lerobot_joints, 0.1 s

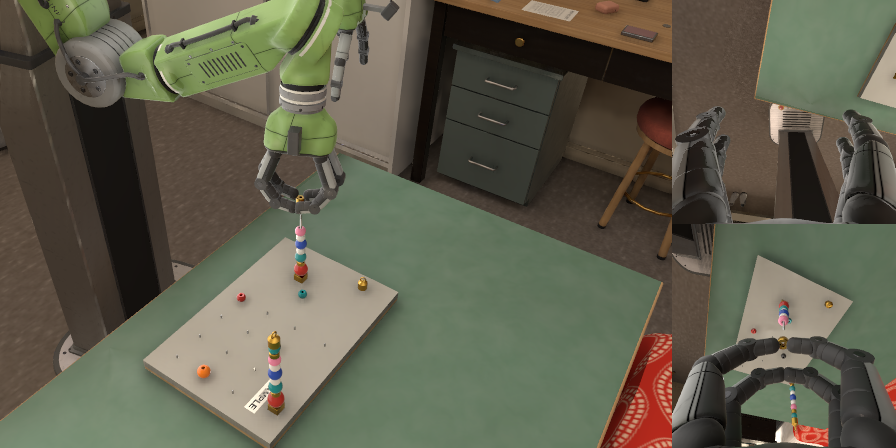R joints -4 -10 26 100 107 152 106, 427 -208 174, 2 -14 -99, 98 18 -1, 6, tips 18 -12 130, 18 11 130, -18 6 131, -18 -6 131. L joints -16 -40 71 82 119 149 -134, 372 111 223, 0 0 -100, 0 -100 0, 126, tips 18 74 147, 18 -74 147, -18 -74 147, -18 74 147. Torso joints 797. Base. Camera 699 -861 726, -24 73 -63, 94 34 4
{"right_j1.pos": -4.1, "right_j2.pos": -10.2, "right_j3.pos": 25.9, "right_j4.pos": 99.7, "right_j5.pos": 107.4, "right_j6.pos": 152.1, "right_j7.pos": 106.2, "right_grip.pos": 5, "right_thumb_x.pos": 18.4, "right_thumb_y.pos": -11.5, "right_thumb_z.pos": 130.5, "right_index_x.pos": 18.4, "right_index_y.pos": 10.7, "right_index_z.pos": 130.3, "right_middle_x.pos": -18.4, "right_middle_y.pos": 5.7, "right_middle_z.pos": 130.8, "right_ring_x.pos": -18.4, "right_ring_y.pos": -5.7, "right_ring_z.pos": 131.0, "left_j1.pos": -16.5, "left_j2.pos": -40.2, "left_j3.pos": 71.0, "left_j4.pos": 82.2, "left_j5.pos": 119.1, "left_j6.pos": 148.9, "left_j7.pos": -134.4, "left_grip.pos": 100, "left_thumb_x.pos": 18.4, "left_thumb_y.pos": 74.0, "left_thumb_z.pos": 146.6, "left_index_x.pos": 18.4, "left_index_y.pos": -74.1, "left_index_z.pos": 146.5, "left_middle_x.pos": -18.4, "left_middle_y.pos": -74.1, "left_middle_z.pos": 146.5, "left_ring_x.pos": -18.4, "left_ring_y.pos": 74.1, "left_ring_z.pos": 146.5, "t1.pos": 797.1, "forward.pos": 0.0, "left.pos": 0.0, "turn_left.pos": 0.0}

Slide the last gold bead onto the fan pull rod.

{"right_j1.pos": -4.2, "right_j2.pos": -9.9, "right_j3.pos": 25.0, "right_j4.pos": 99.9, "right_j5.pos": 108.2, "right_j6.pos": 151.3, "right_j7.pos": 107.1, "right_grip.pos": 0, "right_thumb_x.pos": 18.4, "right_thumb_y.pos": -7.9, "right_thumb_z.pos": 128.5, "right_index_x.pos": 18.4, "right_index_y.pos": 4.9, "right_index_z.pos": 127.4, "right_middle_x.pos": -18.4, "right_middle_y.pos": -1.1, "right_middle_z.pos": 127.2, "right_ring_x.pos": -18.4, "right_ring_y.pos": 1.1, "right_ring_z.pos": 127.4, "left_j1.pos": -16.5, "left_j2.pos": -40.3, "left_j3.pos": 71.1, "left_j4.pos": 82.3, "left_j5.pos": 119.1, "left_j6.pos": 148.9, "left_j7.pos": -134.4, "left_grip.pos": 100, "left_thumb_x.pos": 18.4, "left_thumb_y.pos": 74.0, "left_thumb_z.pos": 146.6, "left_index_x.pos": 18.4, "left_index_y.pos": -74.1, "left_index_z.pos": 146.5, "left_middle_x.pos": -18.4, "left_middle_y.pos": -74.1, "left_middle_z.pos": 146.5, "left_ring_x.pos": -18.4, "left_ring_y.pos": 74.1, "left_ring_z.pos": 146.5, "t1.pos": 797.1, "forward.pos": -0.1, "left.pos": 0.1, "turn_left.pos": 0.0}
